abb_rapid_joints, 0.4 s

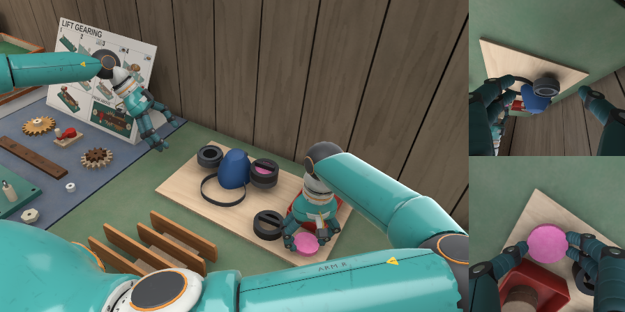R joints 91 98 -79 114 97 -75 -72, 424 -387 33, 0 -1 -100, -33 94 -1, 49, tips 0 -33 145, 12 33 147, -12 33 147. L joints 112 49 -90 69 -46 57 35, 617 25 104, 4 -60 -80, 100 7 0, 86, tips 0 52 146, 12 -51 147, -12 -51 146. Torso joints 432. Base. Camera -99 -353 691, 74 20 -64, 27 -96 2
T_ROB_R: MoveAbsJ [91.1,98.0,-79.4,114.3,97.0,-75.1,-72.1], vmax, fine, tool0;
T_ROB_R: g_MoveTo 49.0;
T_ROB_R: Set_thumb [0.0,-33.3,145.3];
T_ROB_R: Set_index [11.5,32.6,146.7];
T_ROB_R: Set_middle [-11.5,33.0,146.6];
T_ROB_L: MoveAbsJ [111.8,49.2,-90.1,69.0,-46.1,56.7,35.1], vmax, fine, tool0;
T_ROB_L: g_MoveTo 85.7;
T_ROB_L: Set_thumb [0.0,52.1,145.6];
T_ROB_L: Set_index [11.5,-50.9,146.8];
T_ROB_L: Set_middle [-11.5,-50.6,146.5];
Set_torso [431.9];
Set_base [0.0,0.0,0.0];

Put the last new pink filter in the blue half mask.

T_ROB_R: MoveAbsJ [100.0,97.3,-73.9,111.7,103.6,-87.6,-72.1], vmax, fine, tool0;
T_ROB_R: g_MoveTo 34.3;
T_ROB_R: Set_thumb [0.0,-22.8,142.9];
T_ROB_R: Set_index [11.5,23.6,145.4];
T_ROB_R: Set_middle [-11.5,24.0,145.3];
T_ROB_L: MoveAbsJ [111.8,49.2,-90.1,68.9,-46.1,56.8,35.0], vmax, fine, tool0;
T_ROB_L: g_MoveTo 86.7;
T_ROB_L: Set_thumb [0.0,52.4,145.9];
T_ROB_L: Set_index [11.5,-51.2,146.8];
T_ROB_L: Set_middle [-11.5,-51.6,146.4];
Set_base [0.0,-0.1,0.0];
